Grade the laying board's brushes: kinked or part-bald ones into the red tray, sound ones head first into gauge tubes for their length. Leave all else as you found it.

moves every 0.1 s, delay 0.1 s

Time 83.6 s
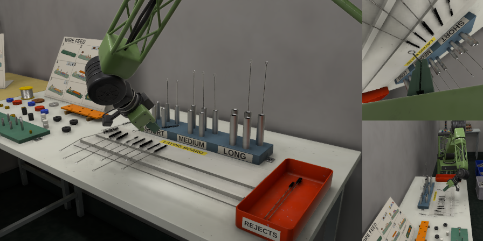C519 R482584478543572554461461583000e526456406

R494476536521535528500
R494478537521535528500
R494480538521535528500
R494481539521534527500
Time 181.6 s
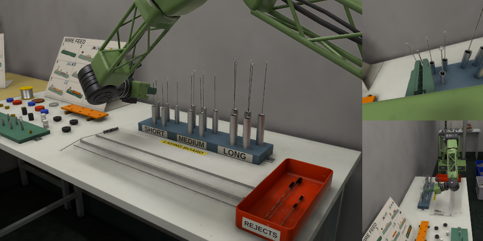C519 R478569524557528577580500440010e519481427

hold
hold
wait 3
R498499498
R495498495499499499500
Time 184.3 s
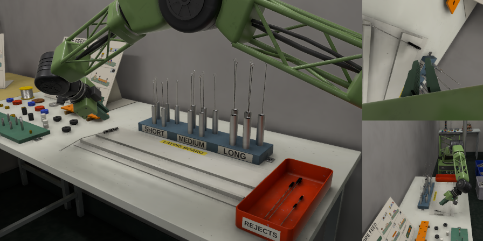C519 R439587509541570559477446581014e508497421

R487512496481483478500
R488513496481482478500
R489515497482483479500
R493510498487487484500
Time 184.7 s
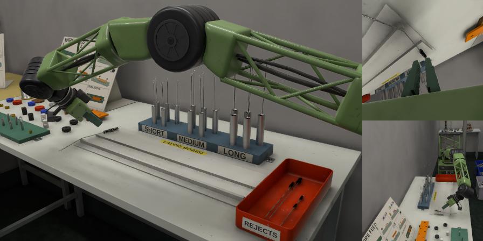C519 R433593508549572549443484581014e502515424

R497508499492492490500
R500502500
R500501500499500499500
hold
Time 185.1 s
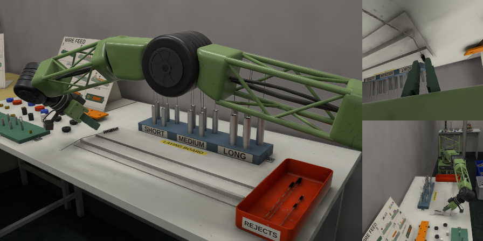C519 R432596507553571546434500576014e498528425

hold
R499506500
R498513499500502500500
R498517499
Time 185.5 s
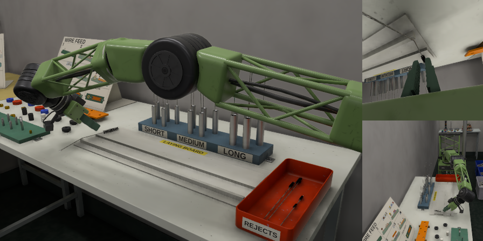C519 R432597507554571546435500576014e498530425

R499516499
R500509499
R500506500500500500486
hold
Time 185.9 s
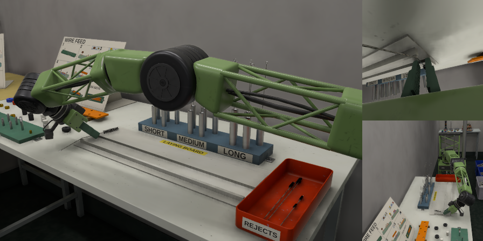C519 R431603507554571545436500577014e497536425

hold
hold
hold
hold
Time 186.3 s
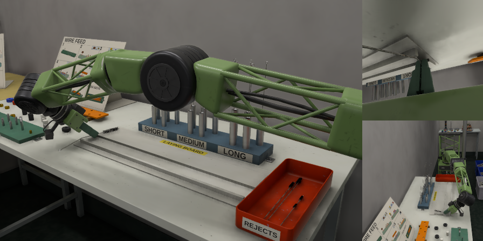C519 R431603507554571545436500577000e497536425

R500499500
R503495498
R507490495
R515486490
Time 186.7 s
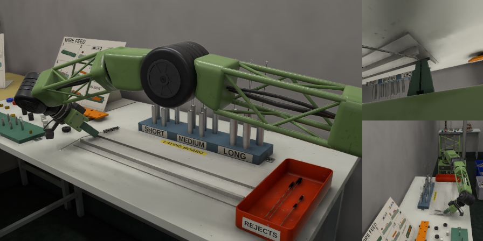C519 R432602506554571545436500577000e497534425

R522487485
R528487481
R533490478
R537490475498501501500
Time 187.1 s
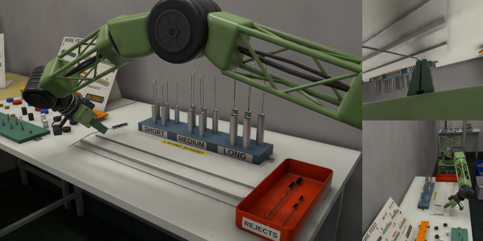C519 R442597499554571546436500577000e502511422

R541490473
R546491470498500501500
R549492467
R552492465498501501500
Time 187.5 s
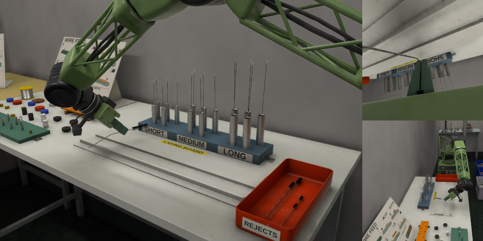C519 R461593487553572545436500576000e511485416

R552494465498501501500
R553494466498500501500
R553495466498500500500
R553495466498501500500
